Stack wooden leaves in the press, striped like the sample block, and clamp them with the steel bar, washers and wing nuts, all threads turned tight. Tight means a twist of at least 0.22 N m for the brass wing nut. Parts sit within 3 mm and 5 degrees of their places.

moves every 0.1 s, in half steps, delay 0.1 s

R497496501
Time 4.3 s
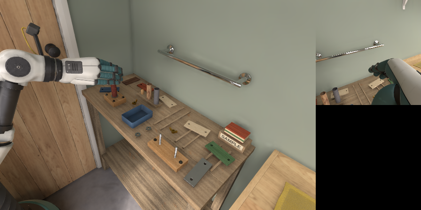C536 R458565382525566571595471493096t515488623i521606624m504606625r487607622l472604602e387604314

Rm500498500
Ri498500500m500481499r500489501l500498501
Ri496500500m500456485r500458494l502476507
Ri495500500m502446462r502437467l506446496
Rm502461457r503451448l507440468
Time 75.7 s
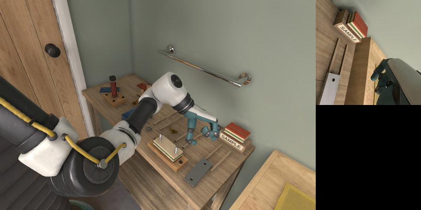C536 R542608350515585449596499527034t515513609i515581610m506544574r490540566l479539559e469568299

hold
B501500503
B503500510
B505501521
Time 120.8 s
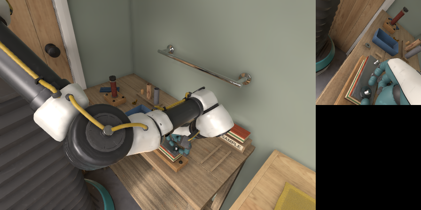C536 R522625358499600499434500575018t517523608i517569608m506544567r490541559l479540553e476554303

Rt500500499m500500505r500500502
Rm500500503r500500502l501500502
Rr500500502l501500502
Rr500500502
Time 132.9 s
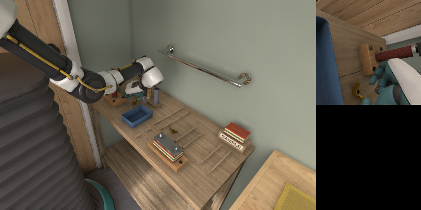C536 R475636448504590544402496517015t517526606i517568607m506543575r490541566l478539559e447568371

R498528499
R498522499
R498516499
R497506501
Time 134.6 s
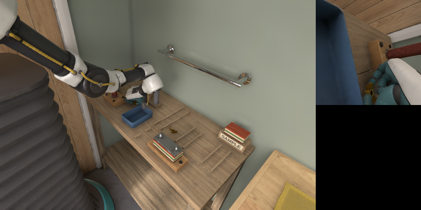C536 R475642448504590544402496517003t517533606i518559607m506543573r490541565l478539559e449565374

Ri501494498m500500497r500500497l501501497
Rm500500497r500500497
Rm500500497l500500498
Rt500504498m500500497r500500497l500500498
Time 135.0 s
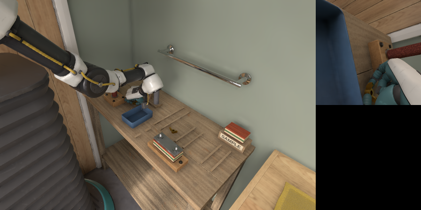C536 R475642448504590544402496517003t518533606i518559608m506543569r490541561l479540555e449565374

R498498499
R498490499m500500497r500501497l500501498
R500478500
R504458498t500502499i501495498m500500497r500501498l500501498
R511444493500504500500t500501499i501497498m500501498r500501499
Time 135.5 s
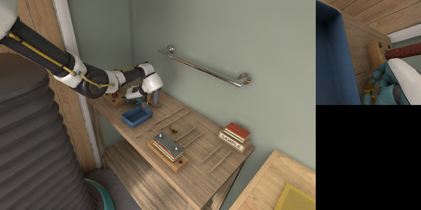C536 R475639448504590544402496517003t518533606i518559608m506543566r490541558l478541553e448567372

R533440478498512499500m500501501r500500501l501500500
R557442465498518499500l501499501
R572448453498524499500m500500502r500500502l500499502
R575456443498528499500
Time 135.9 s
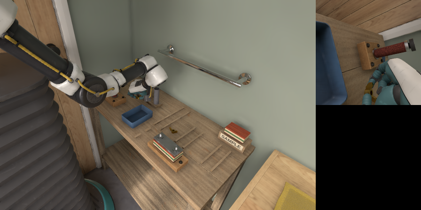C536 R484627443509590542404497527003t518533606i519559608m506544566r490542558l479541553e451571362

R574470438499530497500m500500501l500500501
R571482431499534497500
R564492427500536496500
R559498424500536496500
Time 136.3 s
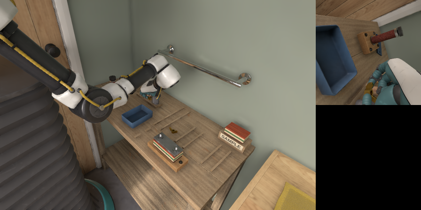C536 R501622429520591538413498549003t518533606i519559608m506544567r490542559l478541554e457573345

R550500423500536496500
R542500422501536494500
R533498421500536493500r500500501
R525494419499536494500
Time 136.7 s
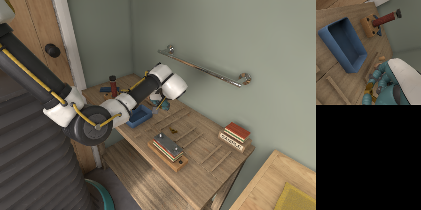C536 R512623412532589531429501570003t518533606i519559608m506544567r490542560l478541554e459573325

R516486418499536494500
R507480417500536496500
R499474419501536498500
R492472422502536501500i500496498r500500499
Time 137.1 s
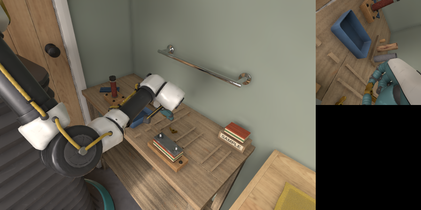C536 R516620394542588521450503586003t518533606i519559608m506544567r490542560l478541554e458567301

R481480425504536505500t499502499i500495498m500500499l500500499
R472490428506534506500t500503499m500500498r500500498
R468502438506530506500t500503498i501494497m500500497r500501497l500501498
R469510452506522506500t500504498
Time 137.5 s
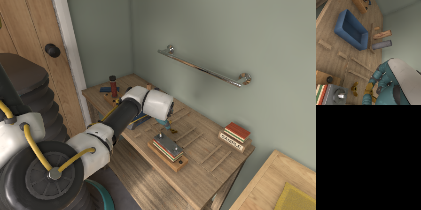C536 R511617377543589513473499596003t518533606i518559608m507544566r490542559l478541553e458555281

R480508476m500500498l500501498
R493502493502504501500t500502498i501495497
Rt500501499i501497498m500500501r499500500l501500500
Rm500500503r500499502l501499502
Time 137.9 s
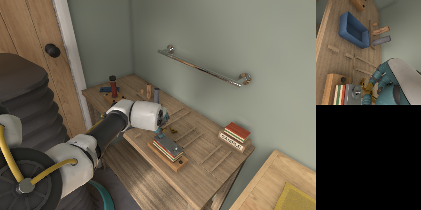C536 R508618372542590512480496598003t518533606i518559608m507544563r490543557l478542551e456552278

hold
Rm500500502r500499502l500499502
hold
R501500503
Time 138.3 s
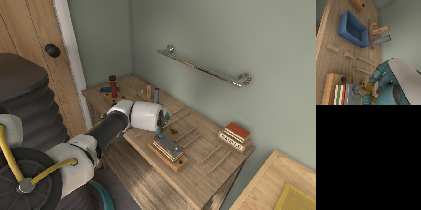C536 R508618372542590512480496598003t518533606i519559608m506544567r490541559l478540554e456552278

hold
hold
hold
R500502504
R500506507
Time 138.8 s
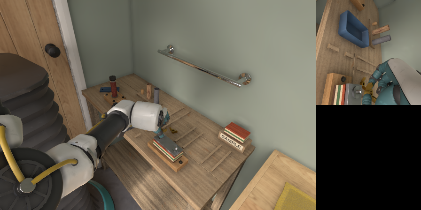C536 R508619372542590512480496598003t518533606i519559608m506544567r490541559l478540554e456553278

R500508507
R500508504
R498508503
R498510503
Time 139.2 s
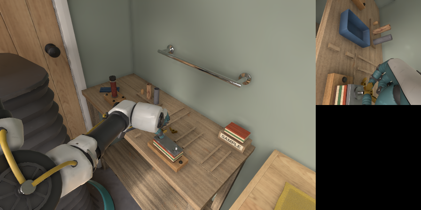C536 R509621373542590512480496598003t518533606i519559608m506544567r490541559l478540554e454556280

R499512502
R500512500
R499508502m500500501
R499508502i500495498m500499500
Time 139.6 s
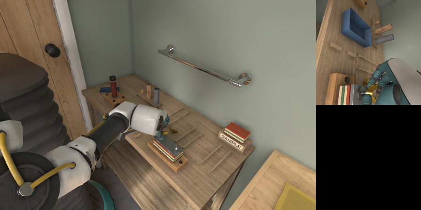C536 R509623373542590512480496598003t517533606i519559608m506545566r490541559l478540554e452558281

Rt500502499m500500499r500501499l501501499
Rt501503499m500500498r500501498
Rt501504498i501494497m500500498l500501498
R499496502m500500498r500501498
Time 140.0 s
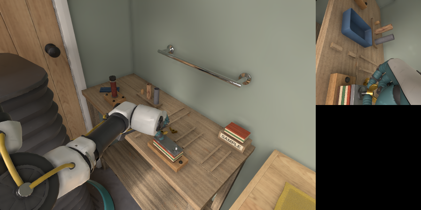C536 R508623373542590512480496598003t517533606i518558607m507545565r490542558l479541553e452558281

R500488500
R501488503t500502499r500501498l500500499
Rt499500500i501496498r500500499
Rm500500502r500499501l501499501
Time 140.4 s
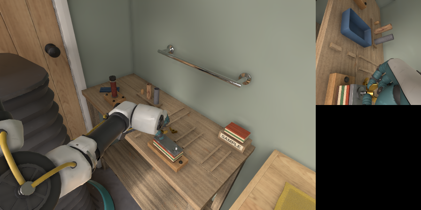C536 R509622373542590512480496598003t518533606i518558608m507545563r490543556l478542551e453557280

Ri500497499m500500503r500499503l501499502
R499496502l501499503
R497494501504500493500t500502499i501497498m500499502
R496490500511500483500r500499501
